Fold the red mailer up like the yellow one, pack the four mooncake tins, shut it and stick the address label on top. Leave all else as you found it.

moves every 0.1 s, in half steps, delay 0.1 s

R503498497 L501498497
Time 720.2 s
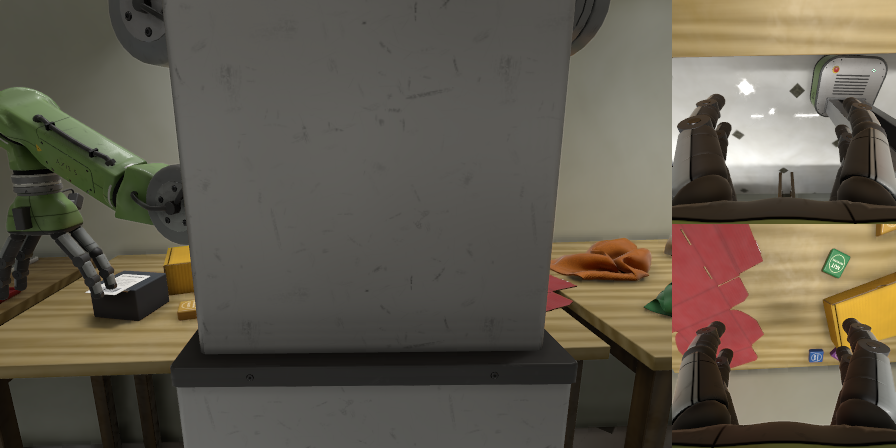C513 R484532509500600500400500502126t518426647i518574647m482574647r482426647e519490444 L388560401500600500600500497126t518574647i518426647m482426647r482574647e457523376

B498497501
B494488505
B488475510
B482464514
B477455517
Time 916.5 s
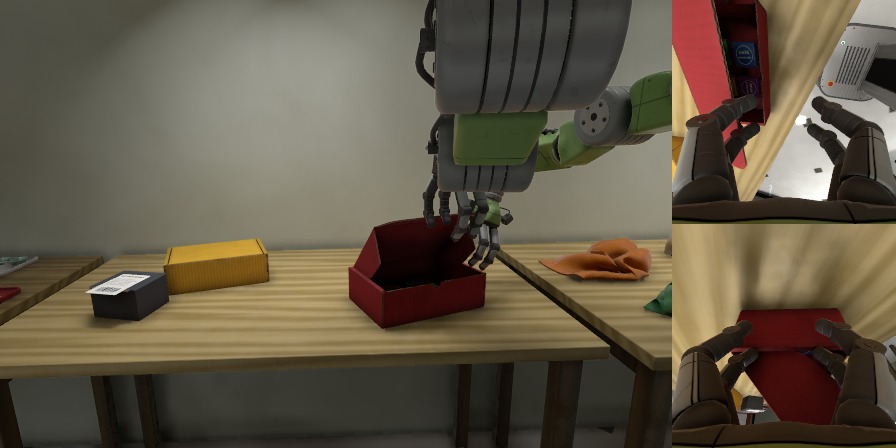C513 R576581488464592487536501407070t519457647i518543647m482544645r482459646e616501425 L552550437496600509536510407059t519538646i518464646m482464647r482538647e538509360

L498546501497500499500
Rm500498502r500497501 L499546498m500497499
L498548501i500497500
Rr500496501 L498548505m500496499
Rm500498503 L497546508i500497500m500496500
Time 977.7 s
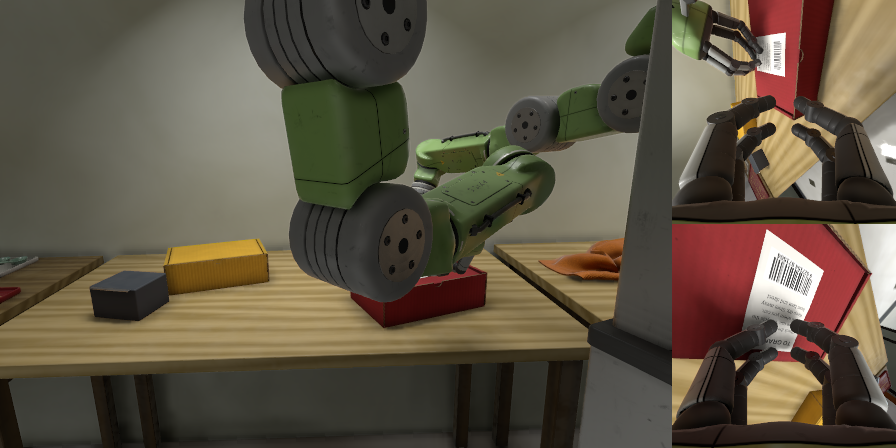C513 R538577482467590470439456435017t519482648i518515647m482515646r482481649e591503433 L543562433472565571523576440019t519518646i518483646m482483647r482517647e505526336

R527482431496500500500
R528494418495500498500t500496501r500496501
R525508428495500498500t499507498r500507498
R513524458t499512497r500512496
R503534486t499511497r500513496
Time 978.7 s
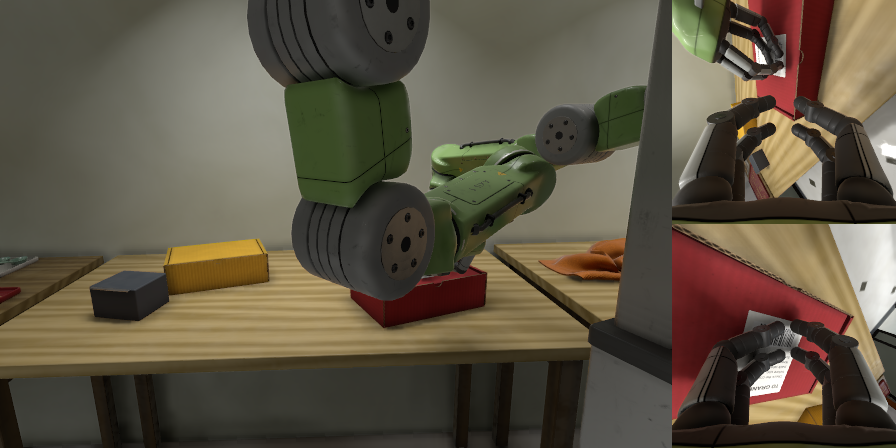C513 R544580467468589468438455436005t519494642i518515647m482515646r482494642e597507420 L543562433472564571523577440019t519518646i518483646m482483647r482517647e505525336

Rt500486506r500488506
Rt500484507r500486506
Rt499483507r500484507
R498514490t499477507i500504500m500504500r500479506 Lt500504500i500495500m500496500r500504500
R498490490t499469506i500510500m500509500r500470506 Lt500510500i500490500m500490500r500510500
R506466493499502496500t500461504i500515500m500514500r500463503 Lt500512500i500487500m500488500r500512500
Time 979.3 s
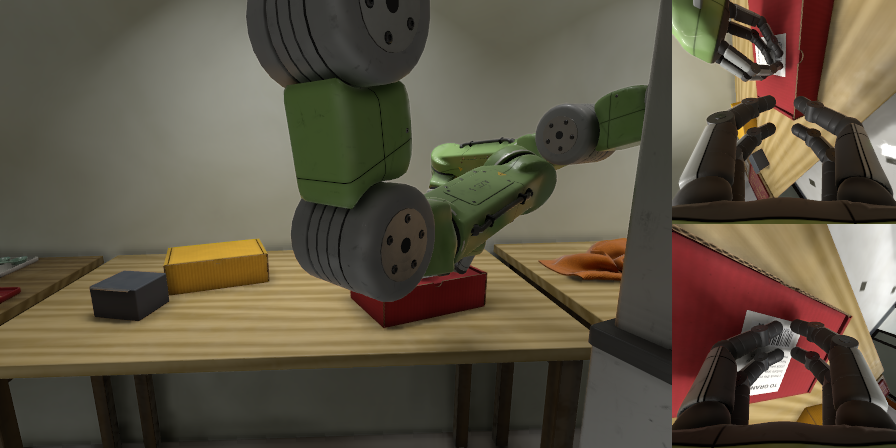C513 R543579466468589468438455436013t518488645i518517647m482517646r482488645e597507419 L543562433472564571523577440023t518520646i518481646m482481647r482519647e505525336

R529446502503508492500t500464501m500512500r500466501 Lm500490500r500510500
R550436506509512490500t500477498r500482498
R567434506513518484500t500507499r500505499e528484461
R578436506514520481500t500518500r500514499e527500459
R578438508516522481500t500519500r500514500
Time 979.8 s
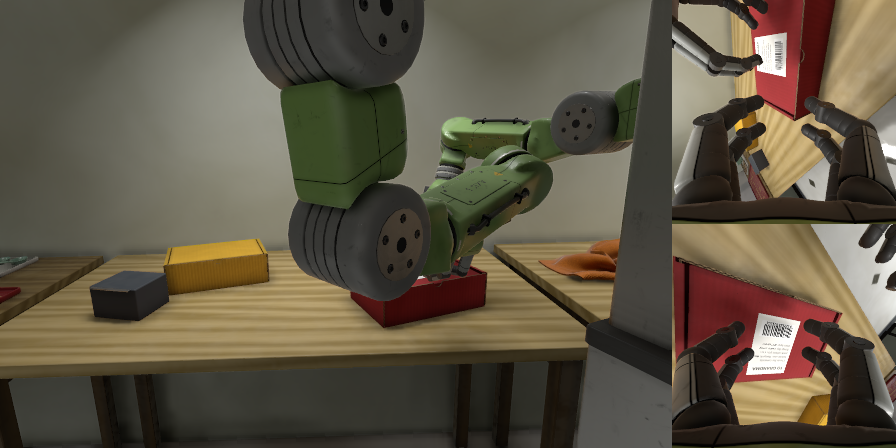C513 R555564468474594478427466441060t518455647i518530647m482530647r482458647e604503410 L543562434472565571523576440045t518530646i518470647m482470647r482530647e505526336

R568446508514520481500
R538468504r500504500
R512490502500502496500
hold
hold
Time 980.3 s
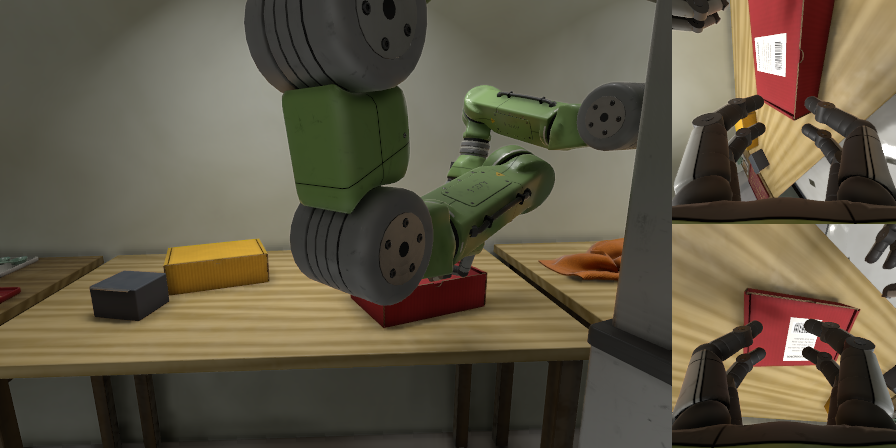C513 R566555469482598488418478447046t518469647i518531647m482530647r482469647e606501406 L543562433472564571523576440045t518530646i518469647m482469647r482531647e505526336

R502498499
hold
hold
L500500496
L501500497
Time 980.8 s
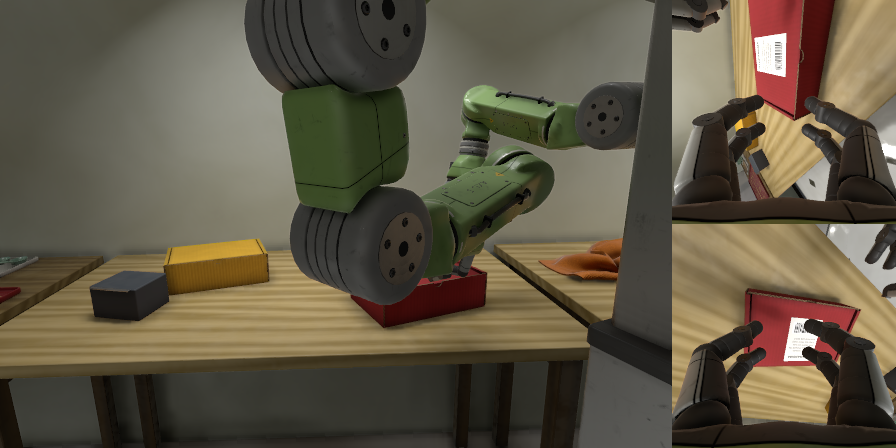C513 R566555469482598488418478447045t518469647i518531647m482530647r482469647e606501406 L543562433472565571523576440045t518530646i518469647m482469647r482531647e505526336

hold
hold
hold
hold
hold
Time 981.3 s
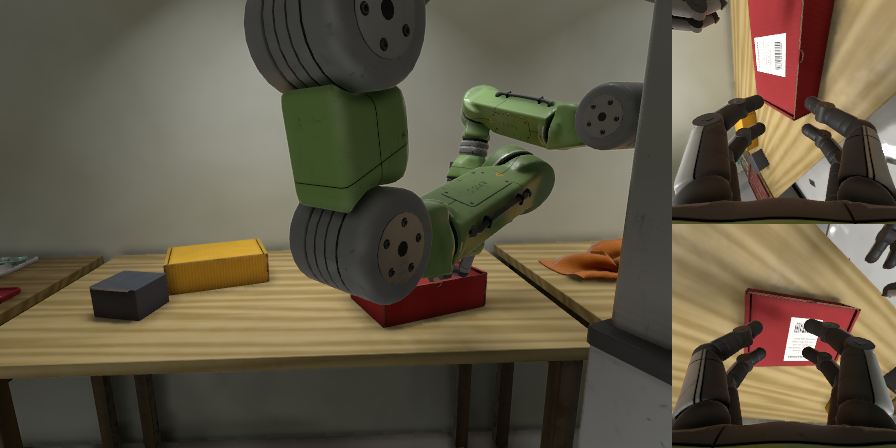C513 R566555469482598488418478447045t518469647i518531647m482530647r482469647e606501406 L543562433472565571523576440045t518530646i518469647m482469647r482531647e505526336

hold
hold
hold
hold
hold
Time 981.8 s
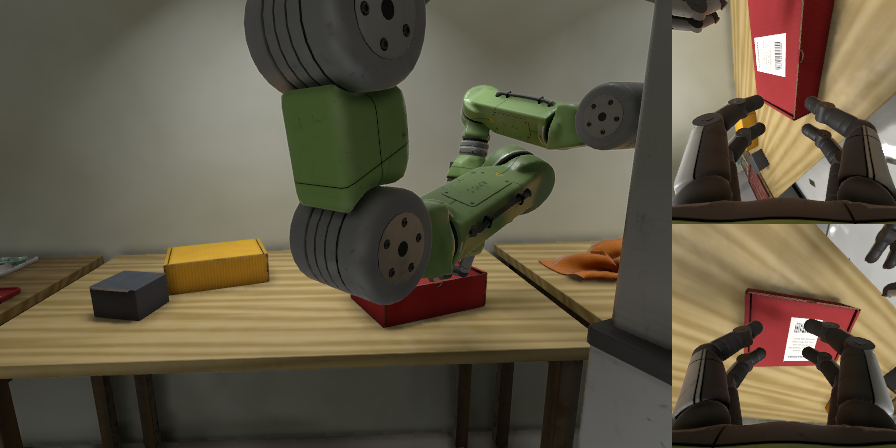C513 R566555469482598488418478447045t518469647i518531647m482530647r482469647e606501406 L543562433472565571523576440045t518530646i518469647m482469647r482531647e505526336

done
